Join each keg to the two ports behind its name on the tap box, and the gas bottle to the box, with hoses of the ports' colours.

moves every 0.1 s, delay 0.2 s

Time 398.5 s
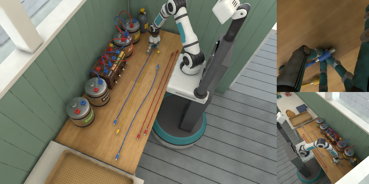C559 R538845586503600510593501464013t500486645i611464630m507513645r493513645l400467640e562697530

hold
hold
R501489499l501500501
R501477499500500500500
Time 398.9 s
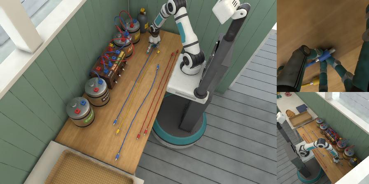C559 R538845586503599510593501464013t500486645i612464629m507513645r493513645l397467638e562697530

R501459500499500503500l499500500
R503444501498498505500
R510434507501490505500
R519434512506480503500
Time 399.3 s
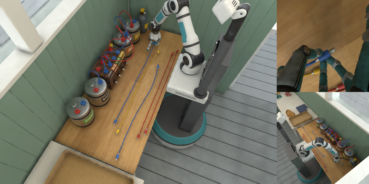C559 R539830586499600509594504465013t500486645i612464629m507513645r493513645l397467638e567688523

R520444513509471500500
R517456511510465497500
R511465508510462495500
R508470506509461494500
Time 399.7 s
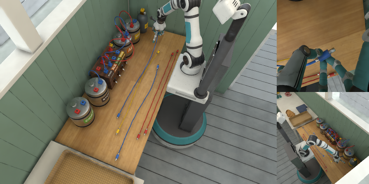C559 R546806591493598518600506504013t500486645i612464629m507513645r493513645l398467638e578677509

R506474505509461492500
R504477504510462491500
R502479503510462491500
R501480502509462490500
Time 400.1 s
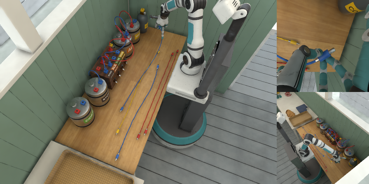C559 R548796594491596526585494552013t500486645i612464629m507513645r493513645l398467638e581673503

R500481502509462489500
R499483502510462489500
R499484502510463488500
R498484502510463487500
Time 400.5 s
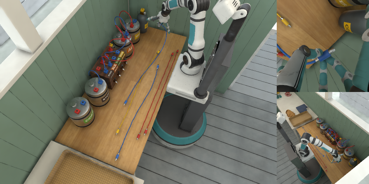C559 R548787595488593535537472589013t500486645i612464629m507513645r493513645l398467638e584670495

R497484502510463486500
R497485501510464486500
R497485501510464486500
R496485501511464485500
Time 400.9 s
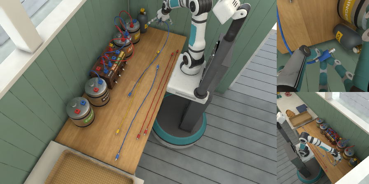C559 R547781596486590540487458590013t500486645i612464629m507513645r493513645l398467638e585669491

R495486502512464484500
R495486502512465484500
R494485502512465484500
R493484502512466483500
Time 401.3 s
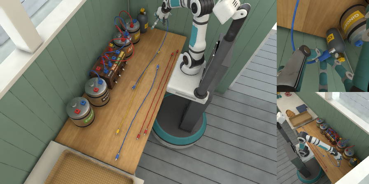C559 R544774597483587547431455556013t500486645i612464629m507513645r493513645l398467638e587668486

R492484502513466483500
R490483502514466483500
R488483502516467482500
R485481503517468482500
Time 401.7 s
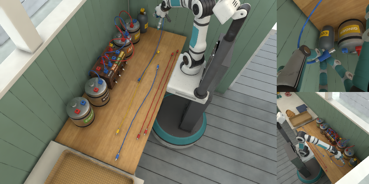C559 R541767599478582553405471507013t500486645i612464629m507513645r493513645l398467638e588668482

R479477504519469483500
R471474506521471486500
R456470507522477495500
R442470509522484505500
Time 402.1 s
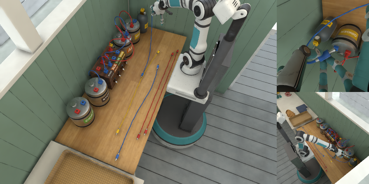C559 R533759600473574562407496464013t500486645i612464629m507513645r493513645l398467638e589667480

R435483511523488510500
R436502514523490512500
R452529518514492509500
R471550521505494506500
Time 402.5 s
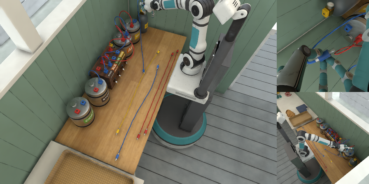C559 R509750605454549574418508444013t500486645i612464629m507513645r493513645l398467638e585668483

R484553521500496503500
R489545517499497502500
R492533513
R495524508
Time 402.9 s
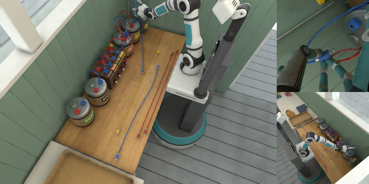C559 R496768614445540573422507438012t500486645i612464629m505513644r494513645l398467638e573675501

R498512504
hold
hold
R501499499
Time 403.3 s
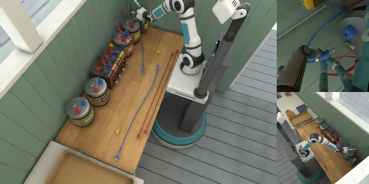C559 R493776617444540573422507437012t500486645i612464629m505513644r494513645l398467638e568680510

hold
hold
hold
hold
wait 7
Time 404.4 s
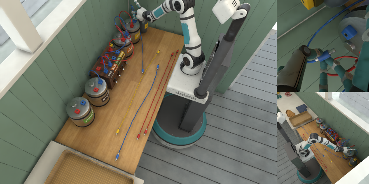C559 R493776617444540573422506437012t500486645i612464629m505513644r494513645l398467638e568680510

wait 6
R501505500504498503500
R501512501509497506500
R501518502512496508500
R501519502513495509500
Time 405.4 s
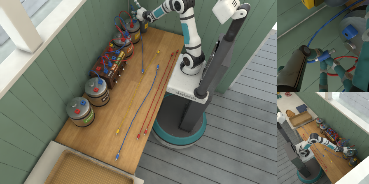C559 R493778617442536573423507436012t500486645i612464629m505513644r493513645l398467638e566682513

R502520501513495509500
R502518501512496509500
R501514500508497506500
R501510500
